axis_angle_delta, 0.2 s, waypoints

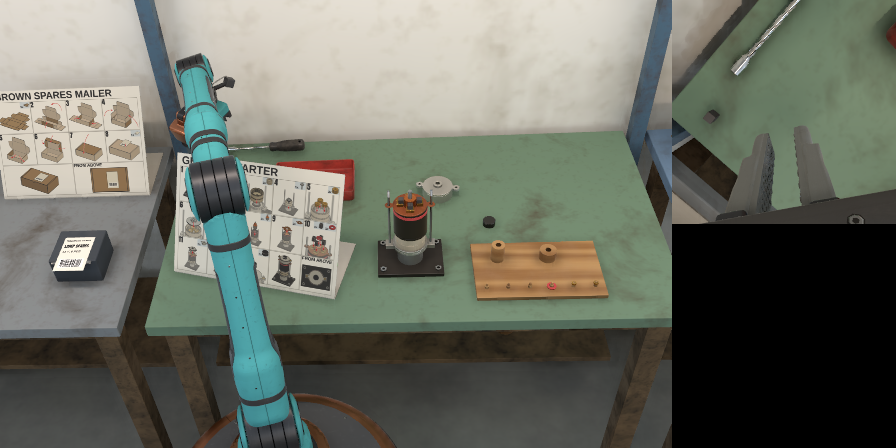R 818 -102 127, 10 -14 -98, -81 -58 0, 18. Base. Camera -961 81 1391, 71 -20 -68, -33 -94 -7

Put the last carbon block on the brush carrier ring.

position: 5.2 3.2 -2.9; rotation: 0.01 -0.01 1.00 23.0
base: 0.0 0.0 0.0
